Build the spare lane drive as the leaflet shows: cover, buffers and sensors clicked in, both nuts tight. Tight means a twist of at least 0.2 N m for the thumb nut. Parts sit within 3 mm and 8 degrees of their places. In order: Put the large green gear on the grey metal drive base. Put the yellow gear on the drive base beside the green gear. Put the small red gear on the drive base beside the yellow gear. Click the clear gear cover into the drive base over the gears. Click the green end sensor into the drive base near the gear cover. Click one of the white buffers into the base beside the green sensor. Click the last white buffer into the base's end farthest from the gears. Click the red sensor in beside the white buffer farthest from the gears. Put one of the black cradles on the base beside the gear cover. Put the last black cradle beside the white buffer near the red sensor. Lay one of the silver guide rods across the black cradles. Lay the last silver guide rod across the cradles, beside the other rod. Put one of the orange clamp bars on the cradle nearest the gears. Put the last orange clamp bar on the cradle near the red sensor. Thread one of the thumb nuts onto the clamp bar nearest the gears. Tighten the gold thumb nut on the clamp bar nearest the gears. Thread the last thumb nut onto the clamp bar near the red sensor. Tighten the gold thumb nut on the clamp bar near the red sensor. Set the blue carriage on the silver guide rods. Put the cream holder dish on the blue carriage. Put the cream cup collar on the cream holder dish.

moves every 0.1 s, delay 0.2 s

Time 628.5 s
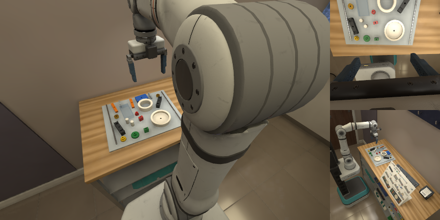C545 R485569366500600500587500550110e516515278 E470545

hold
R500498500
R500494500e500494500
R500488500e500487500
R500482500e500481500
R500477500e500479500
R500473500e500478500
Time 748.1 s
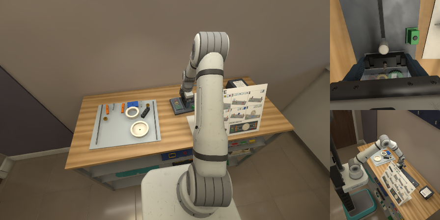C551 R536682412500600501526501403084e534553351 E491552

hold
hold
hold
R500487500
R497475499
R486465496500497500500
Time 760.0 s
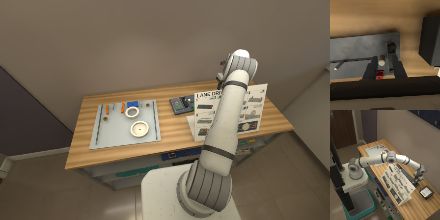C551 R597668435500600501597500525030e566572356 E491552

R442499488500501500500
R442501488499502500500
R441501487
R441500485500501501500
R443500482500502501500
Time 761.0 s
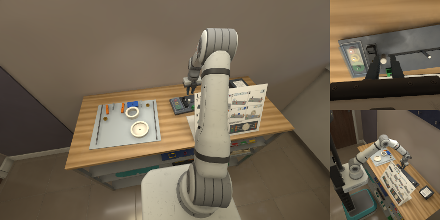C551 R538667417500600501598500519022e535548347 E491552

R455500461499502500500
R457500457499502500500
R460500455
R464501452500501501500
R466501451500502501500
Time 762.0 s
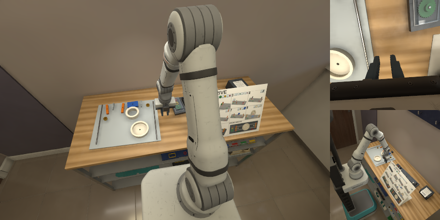C551 R497668370500600501599500514022e513530324 E491552

R478505467
R485509478
R491510487
R496507494
hold
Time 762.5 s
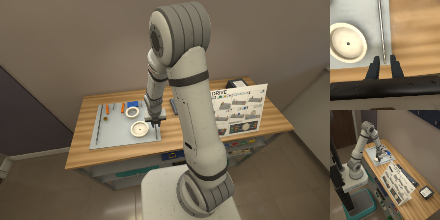C551 R487672355500600501599500513022e506529319 E491552

hold
hold
R499504510
R498508520
R497511528
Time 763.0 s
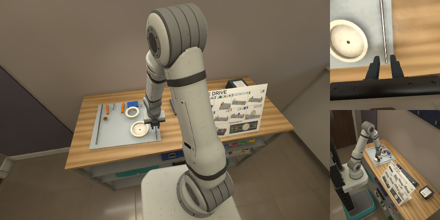C551 R486673356500600500599500513022e505530321 E491552

R496512531
R496513532
R497514531
R497517526
R498519520
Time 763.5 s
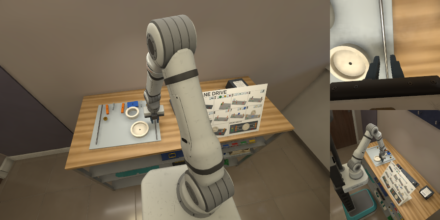C551 R484679371500600500599500513022e503539332 E491552

R499518511
R499515504
R500508500
hold
hold
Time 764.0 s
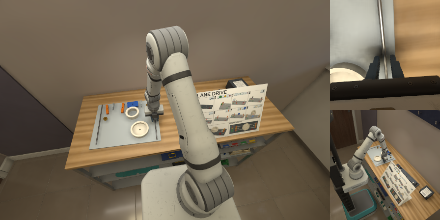C551 R484688377500600500599500513022e501546338 E491552

R500500500500500501478
hold
hold
hold
hold
hold
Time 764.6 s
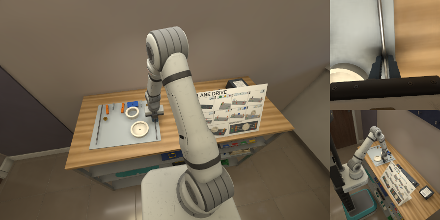C551 R484688377499600500599501513008e502546339 E491552

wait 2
R500488499
R501475500500501499500
R506461503500506499500
R513455508500511500500
R527461517500517500500
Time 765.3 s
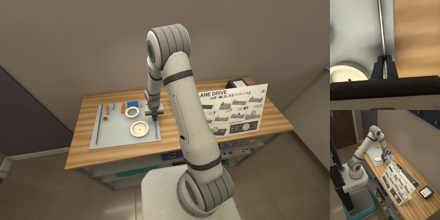C551 R484681377500600500599500512007e504540334 E491552

R540472524500521500500
R547486530500525500500
R550495531500528500500
R551500531500530499500
R551500531500531499500
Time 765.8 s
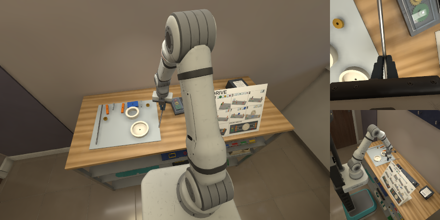C551 R502666388499600500597501475007e518536333 E491552

R551500531500531499500
R552500531501531499500
R552500532501531499500
R551500531501530500500
R551500531500527500500
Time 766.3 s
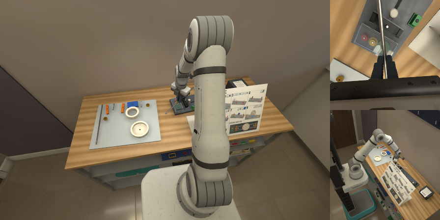C551 R529666404500600500569500427007e532542341 E491552

R551500531500524500500
R550501531500520499500
R547504529501516499500
R538511524501509499500
R528518517
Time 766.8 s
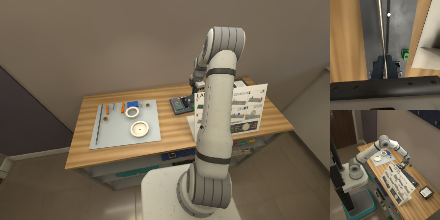C551 R555667421500600500531500405007e545552349 E491552

R516519510
R507517504
R502509501
hold
hold
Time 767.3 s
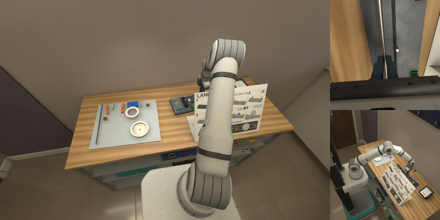C551 R566675427500600500526500403007e550561355 E491552

hold
R500501499
R500503500
R500505500
R500506500
R500505499
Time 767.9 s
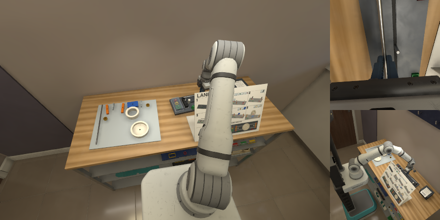C551 R566676428500600500526500403007e550562355 E491552

R500505499
R500505500
R500505500
hold
hold
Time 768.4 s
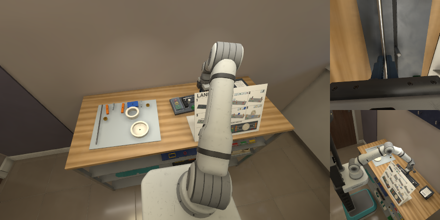C551 R566679427500600500526500403007e550563356 E491552

R500499500
hold
hold
hold
R500500500500500500510
R500500500500500500509
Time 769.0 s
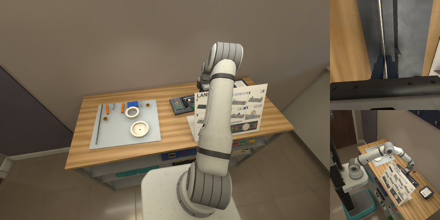C551 R566679428500600500526500403007e550563356 E491552

hold
hold
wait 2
R500489499
R497477498
R485469492500498500500
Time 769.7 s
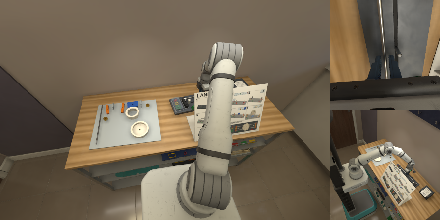C551 R566679428500600500526500403016e550563356 E491552

R470470485500496500500
R455480480500494500500
R448491476500491500506
R445498474499489500500
R445500473499488501500
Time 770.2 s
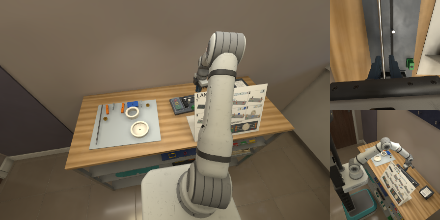C551 R552667421500600501532501405016e541549348 E491552

R444500473500487501500
R444500474500486500500
R444500474500485500500
R445501473499484500500
R445501474500483501500
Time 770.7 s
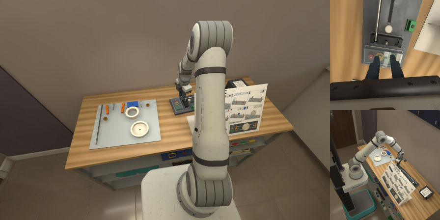C551 R523667407500600501553500415022e526542341 E491552

R445501474500483501500
R444500474500483500500
R444500473499482500500
R445501473499482501500
R445501474500482501500
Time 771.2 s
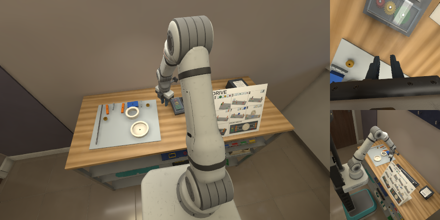C551 R493667393501600501577500436022e510539334 E491552

R445500474500482500500
R444500474500482500500
R444501474500483501500
R445501474500483501500
R445501474499483500500
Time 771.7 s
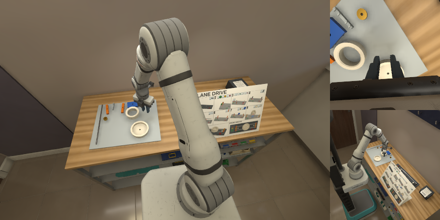C551 R465668379500600501593500464022e495539327 E491552

R445501474499484500500
R445501474500485501500
R445500474500486501500
R444500473500486500500
R444501474500487500500
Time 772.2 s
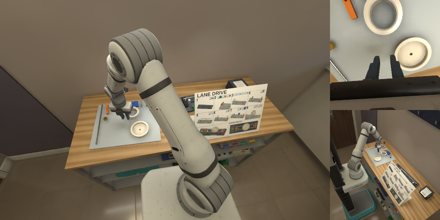C551 R436668365500600501600500492022e480543319 E491552

R446501474500489501500
R448501475500491501500
R454503478500493501500
R462506482500495500500
R474509488
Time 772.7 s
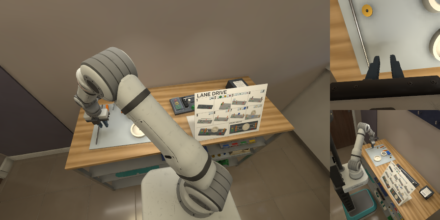C551 R407669352500600501599500513022e466551312 E491552

R485510493
R493507497
R498502499
hold
hold
